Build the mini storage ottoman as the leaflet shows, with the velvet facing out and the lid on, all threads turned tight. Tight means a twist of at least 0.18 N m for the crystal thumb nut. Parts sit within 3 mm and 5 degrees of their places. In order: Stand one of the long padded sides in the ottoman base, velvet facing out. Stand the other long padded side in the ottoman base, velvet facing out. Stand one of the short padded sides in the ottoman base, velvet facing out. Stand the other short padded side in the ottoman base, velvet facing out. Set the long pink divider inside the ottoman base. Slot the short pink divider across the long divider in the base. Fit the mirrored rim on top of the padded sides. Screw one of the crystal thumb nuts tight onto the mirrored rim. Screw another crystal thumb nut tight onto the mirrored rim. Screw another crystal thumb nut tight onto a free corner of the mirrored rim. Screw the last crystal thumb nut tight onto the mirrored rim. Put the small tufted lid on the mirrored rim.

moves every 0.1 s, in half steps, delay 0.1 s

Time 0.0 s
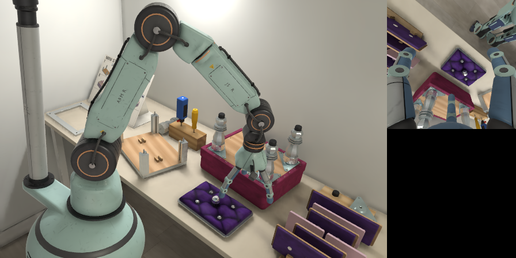C530 R553664444500600500419500558142t500418647i571541647m429541647e485547447

hold
R502492502
R502476502e500478498
R502462504502500498500e504458496
R504460504e508448495
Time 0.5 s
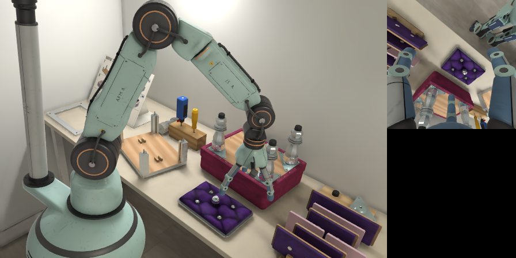C530 R553658445501600501419500558142t500418647i571541647m429541647e484543446

R502476500498500502500e512462495
R497492494e508482497
hold
hold
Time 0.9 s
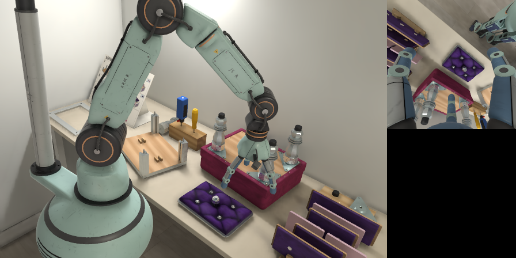C530 R553656445500600500419500559142t500418647i571541647m429541647e486537445

hold
hold
R508506499500512500500t500503500i497498500m503498500
R515516493500526500500t500512500i490494500m510494500
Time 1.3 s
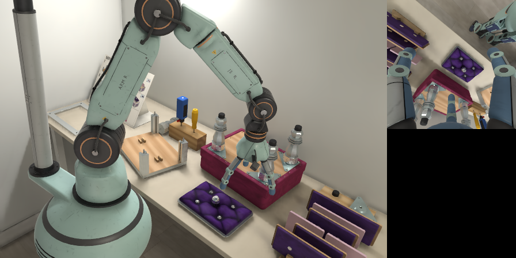C530 R554656444500600501421500561142t500419647i570540647m430540647e486538445

R521522486500540500500i490494500m510494500
R528528482500552500500t500510499i491495499m509495499
R532532481500560500500t500507500i491495500m509495500
R534536481500564500500t500505500i490495500m510495500
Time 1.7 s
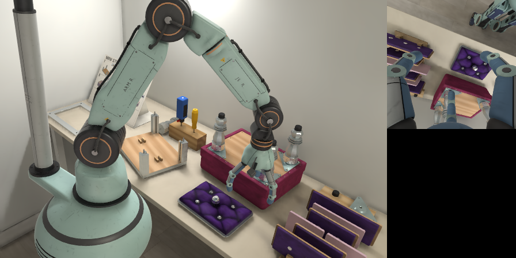C530 R559662440500600501449499586117t500433647i557533647m443533647e494542444

R534536479498564500500t500505500i490494500m510494500
R534536479498564500500t500506500i490494500m510494500
R534536479500562498500t500508500i490494500m510494500
R534536479500564498500t500508500i490494500m510494500
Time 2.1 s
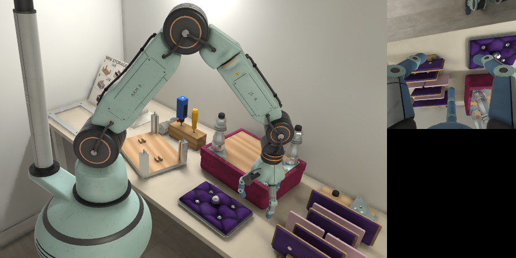C530 R567670436500600500496500600093t500440647i545526647m455526647e504548442

R534536479500566500500t500509500i490494500m510494500
R534536479500564500500t500509500i490494500m510494500
R530532480498558498500t500509500i489494500m511494500
R525528484498552498500t500511500i489494500m511494500
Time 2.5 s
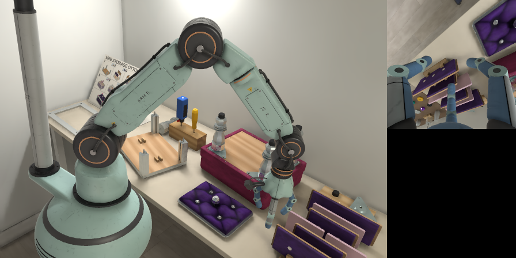C530 R574678431500600500542500591067t500452647i533519647m467519647e512555440

R519520490500538500500t500512500i495497500m505497500
R513514493500524500500t500512500i495497500m505497500
R506508497500512498500t500512500
R502500498t500504499i493496498m507496498
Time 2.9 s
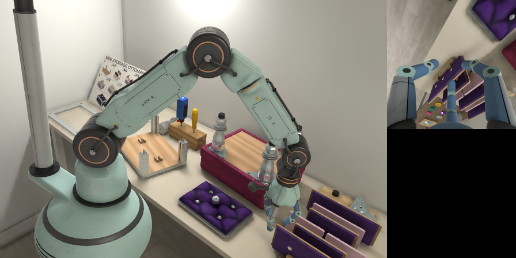C530 R577682429500600500560500580046t500467647i526515647m474515647e515558439

R500498500500500500500t500513495i480489491m520489491
Rt500504499i495497498m505497498
R500500500t500512497i490494496m510494496
Rt500497503i511506505m489506505 B501499499
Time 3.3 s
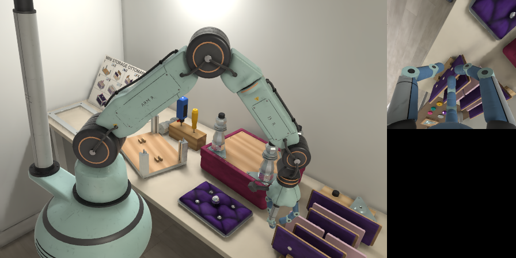C530 R577681429500600500560500580022t500476644i515508643m485508643e515558438

B507495495
B519487488
B531479480
B538473475
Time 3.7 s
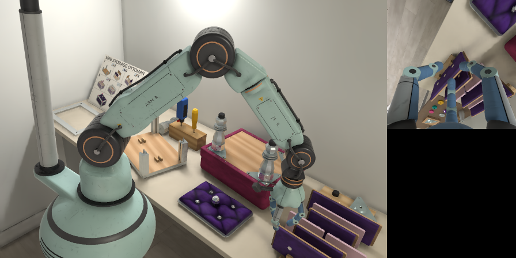C530 R584681427500600500563500578039t500472647i524514647m476514647e523558439

B539472475
B535476478
B526483483
B513491491
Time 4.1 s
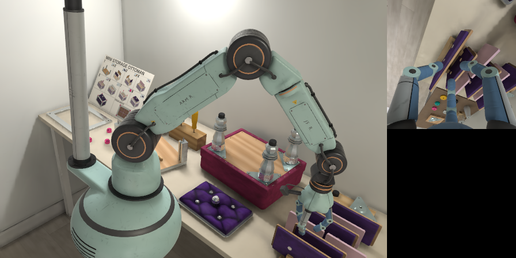C530 R602682425499600500568500573040t500472647i524514647m476514647e541558440

hold
hold
hold
hold
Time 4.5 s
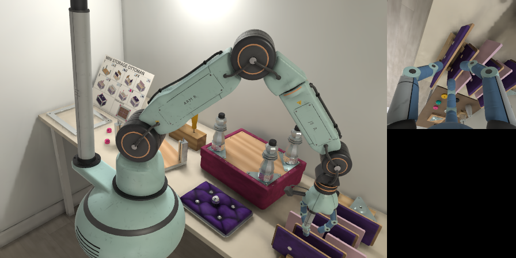C530 R602681424500600500568500573040t500472647i524514647m476514647e541558440

hold
hold
hold
R498524500
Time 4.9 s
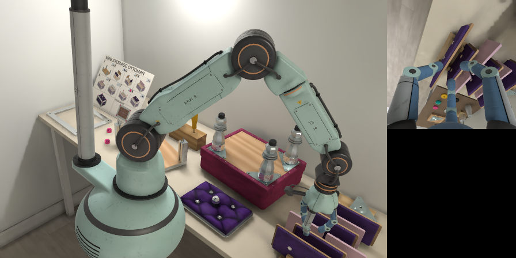C530 R602681424500600500568500573040t500472647i524514647m476514647e541558440

R500550500500502500500
R500566498
R498568498500502498500
R496560498500502498500
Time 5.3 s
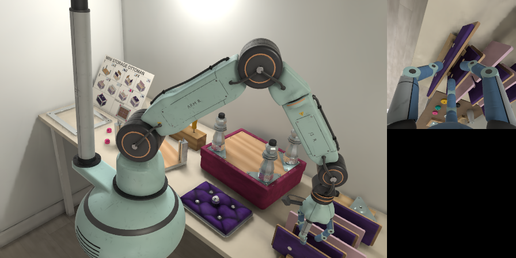C530 R602695424500600500569500572040t500472647i524514647m476514647e548565439

R496542496
R496522498
R498506500
hold
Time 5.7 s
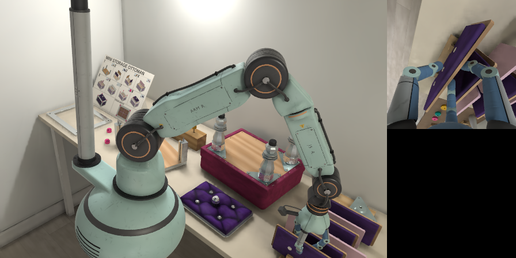C530 R601700423500600500570500572040t500472647i524514647m476514647e550568438

R500500500
Rt500511500i494497500m506497500
Rt500516500
hold
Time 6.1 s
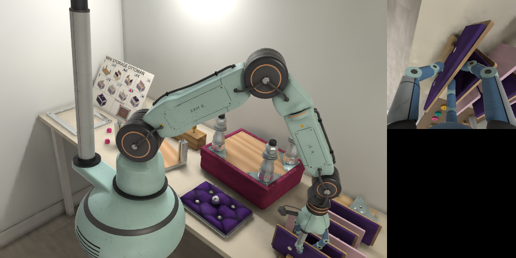C530 R601700423500600500570500572028t500481647i521512647m479512647e550568438

hold
Rt500509498i497497499m503497499
Rt500511496i496495498m504495498
Rt500514494i495493497m505493497
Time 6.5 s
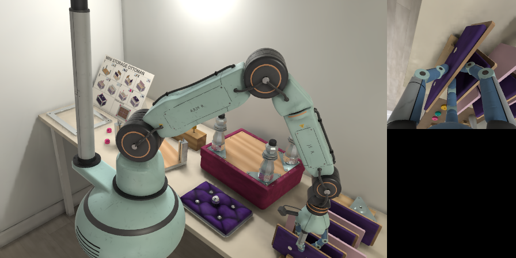C530 R601700423500600500570500572024t500486648i519513647m481513647e550568438

Rt500515492i495491496m506490496
Rt500516491i494489495m507488495
Rt500516490i494487495m507486495
hold
hold
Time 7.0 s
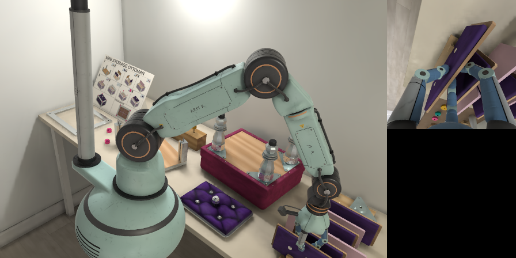C530 R601700423500600500570500572022t500486647i518512646m482512647e550568438

hold
R500476498
R500446498
R500416500
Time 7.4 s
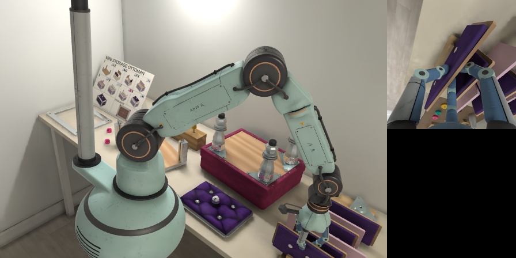C530 R601695423501600500570500572022t500486647i518512646m482512647e547565438

R498394502
R498388500
R498392502
R491410515
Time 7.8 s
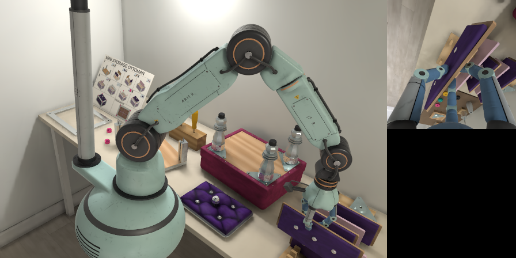C530 R601671423501600500570499572022t500486647i518512646m482512647e536552441

R479432530500502502500
R463460551
R450484570500502500500
R436496587500502500500
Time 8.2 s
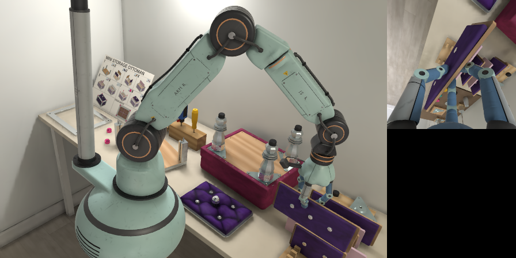C530 R594661434501600500571500571022t500486647i518512646m482512647e526545447

R425498598502504500500
R421500600502504500500
R419500597500504500500
R415500597
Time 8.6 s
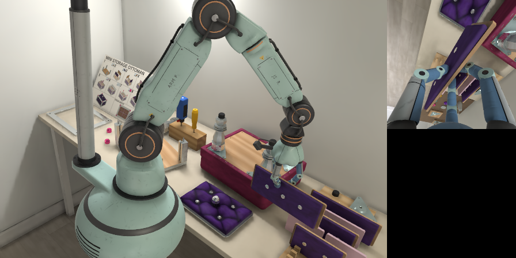C530 R577661456501600499573500569022t500486647i518511646m482512647e513538455

R415500597502504502500
R414500595
R412500593502504500500
R410498591502504500500
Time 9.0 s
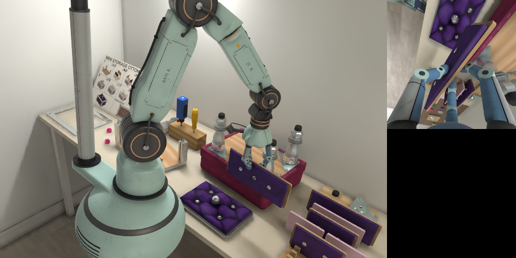C530 R558661477501600499575500567022t500486647i518511646m482512647e501534461

R406498592502504502500
R406500590502504502500
R406500586
R402500586504504502500
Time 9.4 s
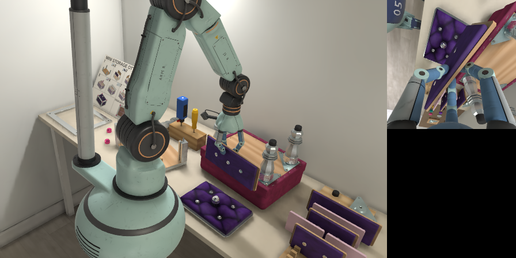C530 R537661497501600499576500565022t500486647i518511646m482512647e491532463

R403500582
R399500582502504500500
R399500580502504500500
R397498579502504502500
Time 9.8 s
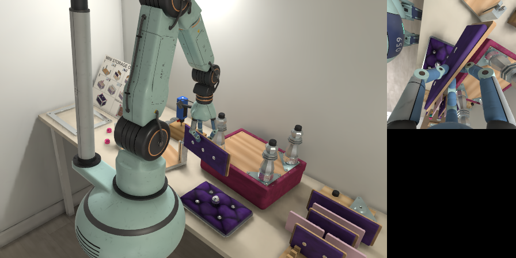C530 R515661514502600500578499562022t500486647i518511646m482511647e486532466

R395498579502504502500
R393500575502504502500
R392500571
R392500571502504504500
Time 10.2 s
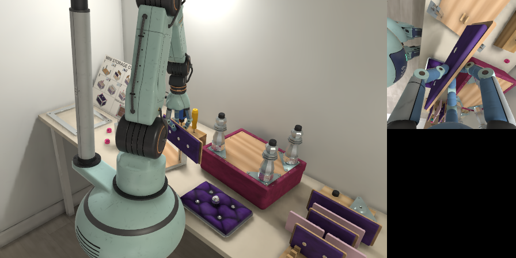C530 R491661531502600500580499560022t500486647i518511646m482512647e482533474

R392500569
R388500567502504502500
R384500566
R384500562502504502500
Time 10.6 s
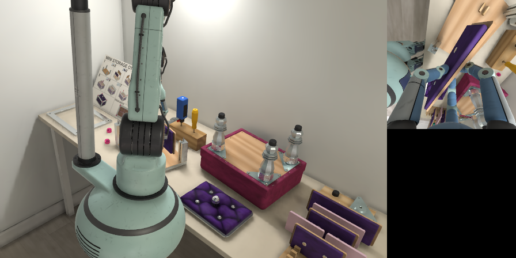C530 R467661545501600500581499558022t500486647i518511646m482511647e475536484

R389500559502504502500
R401502550
R418508541500502502500
R445518527500502502500
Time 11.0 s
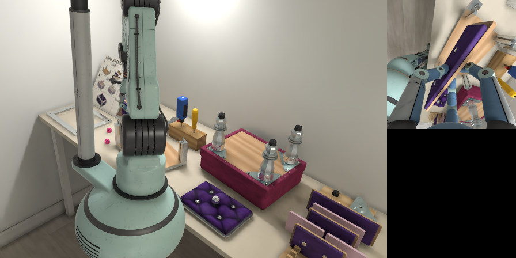C530 R446662556501600500583499556022t500486647i518511646m482511647e466541493

R468526517
R489518509
R498506504
hold
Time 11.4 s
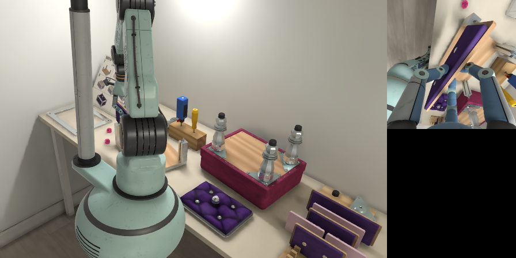C530 R442666558501600501583499556022t500486647i518511646m482511647e463544497

hold
hold
R502502504500502500500
R501504506498502498500
R501506508496502498500
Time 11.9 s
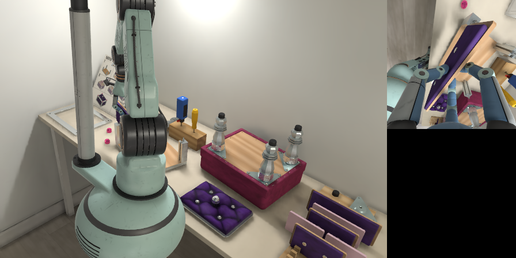C530 R442666559501600500584499555022t500486647i518511646m482511647e463545498

R501508508
R501508506
R500510500
R500510500
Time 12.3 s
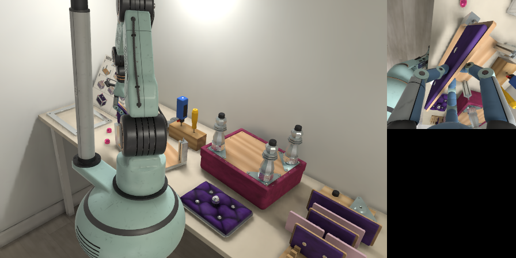C530 R442669560501600499584499555022t500486647i518511646m482511647e463546500

R500510500
R500510500
R500510500
R500508500
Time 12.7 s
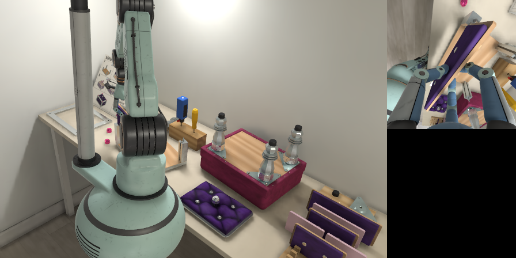C530 R442671560501600499584499555022t500486647i518511646m482511647e462547502

R500508500
R500510500
R500510500
R500508500
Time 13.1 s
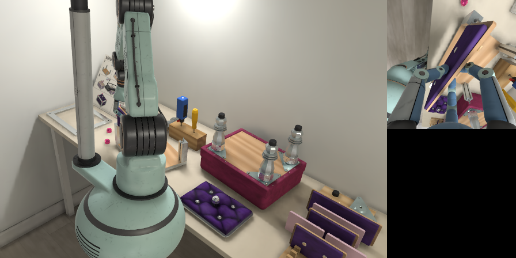C530 R442673560501600499584499555022t500486647i518511646m482511647e462548503

R500508500
R500506500
hold
hold
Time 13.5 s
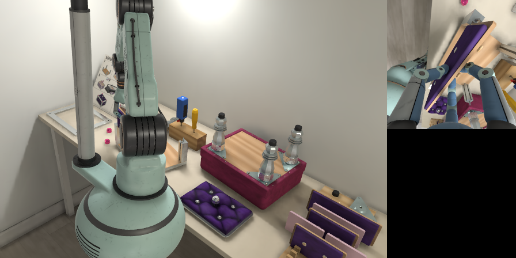C530 R442675560501600499584499555022t500486647i518511646m482511647e462549504

R500524498
R498548498
R498562500
R500568500
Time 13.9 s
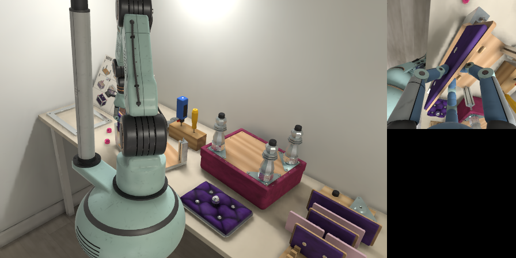C530 R442683560502600499584499555022t500486647i518511646m482511647e460553509

R500566500
R500558500
R500544498
R498528498500500500500t500504500i500498501m500498500
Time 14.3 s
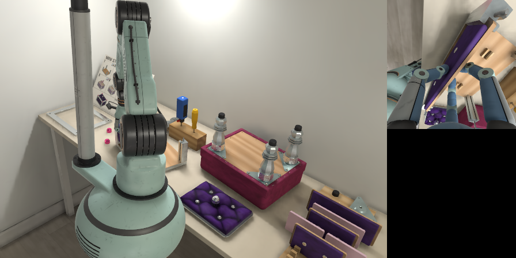C530 R442696560502600499584499554022t500486647i518512646m482512647e458560516

Rt500506499i500497501m499497500
R500504500t500508498i500495501m499496499
R500500500t500510496i500493499m500493498
Rt500512494i499491498m501491497
Rt500510495i499493498m501493498
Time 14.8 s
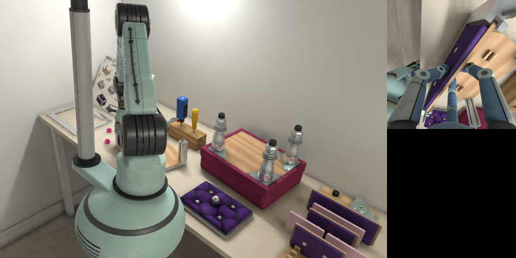C530 R442698560502600499584499554023t500486648i518513648m481513647e457561517

Rt500503499i500498500m500498500
R500498500t500499500i501501500m499501500
R500496500t500496500i503502500m497502500
R500492500t500495500i505502500m495502500
R500476500t500483498i511504499m488505499
R502456498t500488499i508502499m492503500
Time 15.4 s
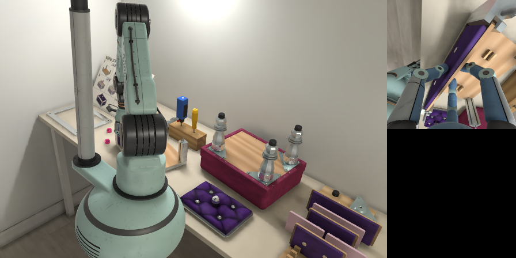C530 R442696560502600499584499554032t500481648i522515648m478515647e458560515

R515438493t500493499i502499499m498500500
R531430487i497498500m504497500
R554440477498498500500t500501500
R571456468i498499500
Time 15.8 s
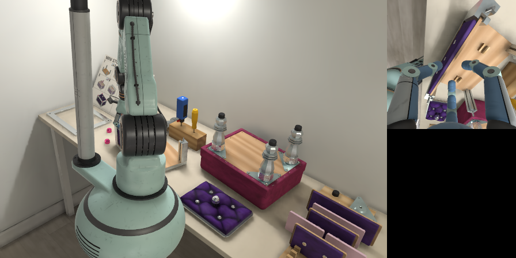C530 R447683558501600499584499555043t500471647i526515647m474516647e464550506

R590464460500498500500
R606462455500496500500
R613460449
R615460450498496498500
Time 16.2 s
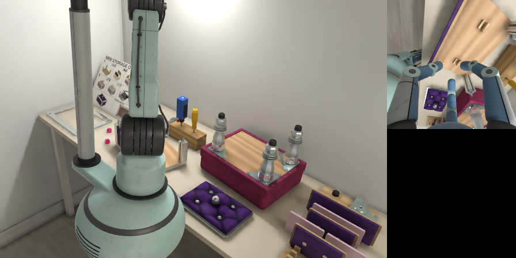C530 R467674549501600499582500557040t500472647i524514647m476514646e476541494

R613460451498496498500
R613462451498496498500
R615460450
R613460451498496498500
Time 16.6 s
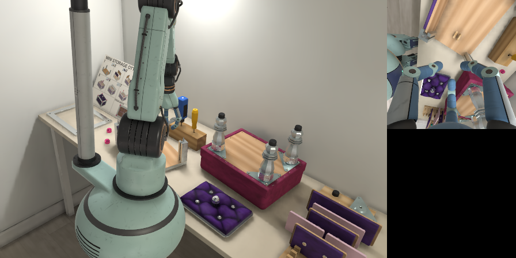C530 R492665537501600499581500559040t500472647i524514647m476514646e484536480

R617460450
R617460450500496498500
R617460452500496498500
R617460452498496498500
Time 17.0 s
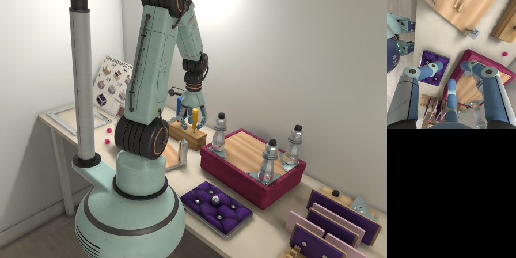C530 R517657526500600500579500561040t500472647i524514647m476514646e488533470

R615460452
R614460454498496498500
R617460452498496498500
R619462450498496498500
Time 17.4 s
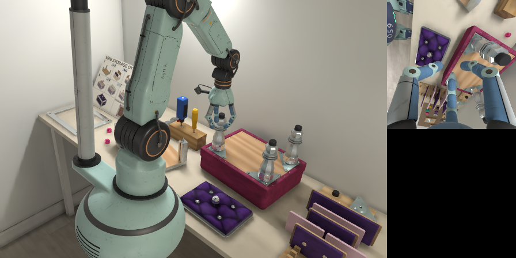C530 R542648515500600500577500564040t500472647i524514647m476514646e493533466

R617466452
R619470450498496498500
R619480450
R621490450498496500500
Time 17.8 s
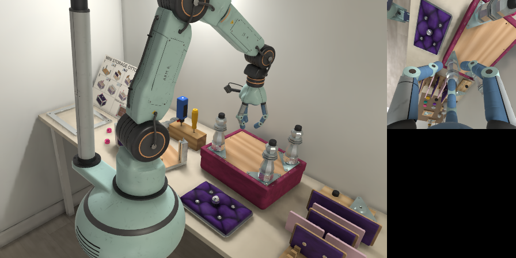C530 R567640504500600500575500566040t500472647i524514647m476514646e503535466

R625504451
R621520450500496498500
R615538452500496498500
R612554453498496498500
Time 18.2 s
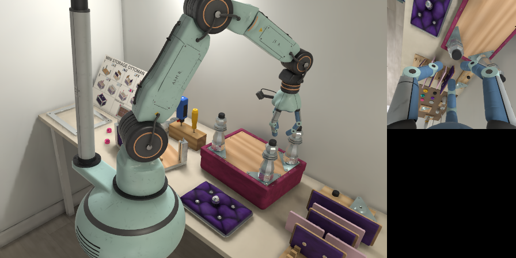C530 R593642492500600500573500568040t500472647i524514647m476514646e521544467

R606568457
R602578459500498498500
R598582460500496498500
R598582460
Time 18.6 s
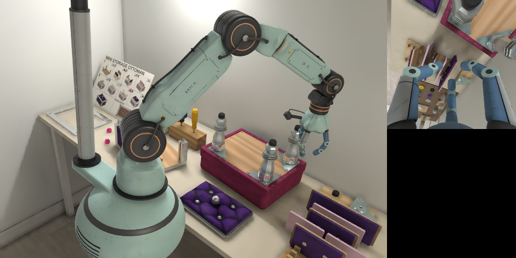C530 R616657482499600500572500569040t500472647i524514647m476514646e541559466

R598584460500498498500
R596584460500498498500
R585574465500496498500
R569564472
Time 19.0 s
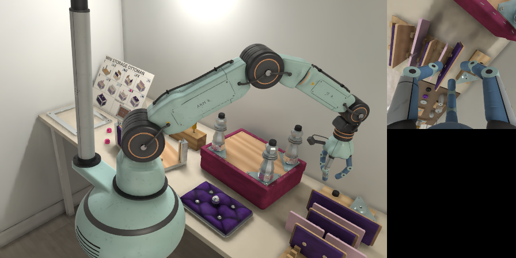C530 R636674473499600500570501571040t500472647i524514647m476514646e558582463

R548552482
R529540488
R514524495
R504508500
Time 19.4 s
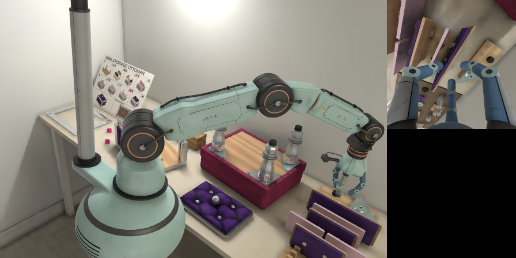C530 R645684469500600500570500572040t500472647i524514647m476514646e563595461

hold
hold
R502520502
R504542504
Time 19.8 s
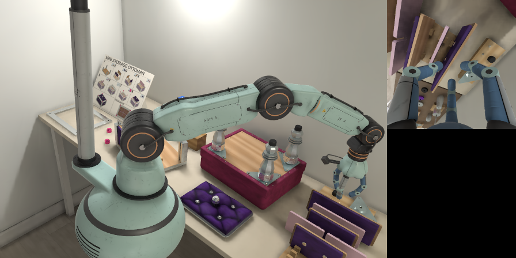C530 R646685469500600500570500572040t500472647i524514647m476514646e563596461

R504556504
R502558504
R498550500
R496536498
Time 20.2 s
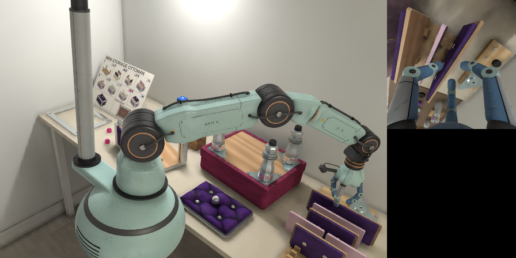C530 R646697470500600500570500572040t500472647i524514647m476514646e565603462

R496518496
R498508498
hold
R500500500
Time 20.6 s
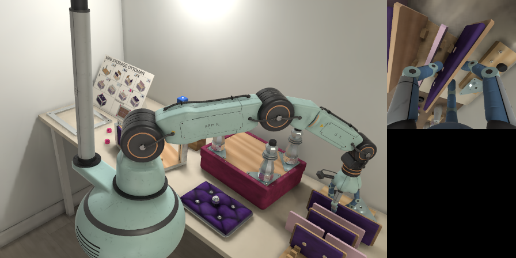C530 R645701469500600500570500572040t500472647i524514647m476514646e565604462

Rt500511500i494496500m506496500
Rt500516500
hold
hold
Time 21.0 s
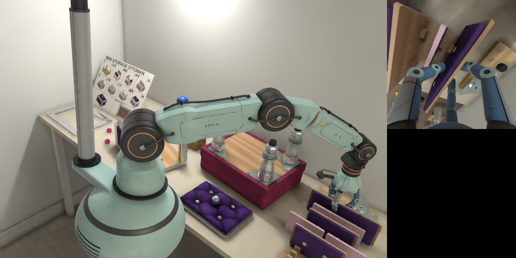C530 R645701469500600500570500572026t500483648i520512647m480512647e565604462

Rt500509498i497498499m503497500
Rt500512496i496496498m504496499
Rt500515494i495494498m504494499
Rt500516492i494492497m505491497
